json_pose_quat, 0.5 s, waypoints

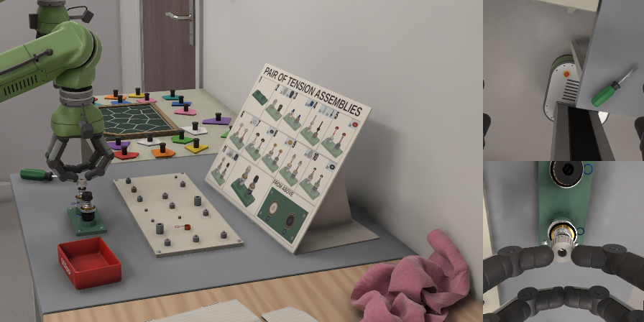R 381 -117 72, -1 7 -100, -99 -15 0, 12, tips 19 -14 131, 18 14 131, -18 5 130, -18 -6 130. L 369 198 201, 0 0 -100, 20 -98 0, 126, tips 18 74 147, 18 -74 147, -18 -74 147, -18 74 147. Base. Camera 261 -1535 587, 28 90 -32, 96 -29 2
{"right": {"position": [0.381, -0.117, 0.072], "rotation": [0.022, -0.756, 0.653, 0.028], "gripper": 0.012, "thumb": [0.019, -0.014, 0.131], "index": [0.018, 0.014, 0.131], "middle": [-0.018, 0.005, 0.130], "ring": [-0.018, -0.006, 0.130]}, "left": {"position": [0.369, 0.198, 0.201], "rotation": [0.001, -0.995, -0.102, 0.002], "gripper": 0.126, "thumb": [0.018, 0.074, 0.147], "index": [0.018, -0.074, 0.147], "middle": [-0.018, -0.074, 0.147], "ring": [-0.018, 0.074, 0.147]}, "base": [0.000, 0.000, 0.000]}

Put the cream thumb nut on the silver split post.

{"right": {"position": [0.382, -0.117, 0.069], "rotation": [0.023, -0.739, 0.673, 0.027], "gripper": 0.000, "thumb": [0.019, -0.006, 0.127], "index": [0.018, 0.002, 0.125], "middle": [-0.018, -0.005, 0.124], "ring": [-0.018, 0.004, 0.125]}}
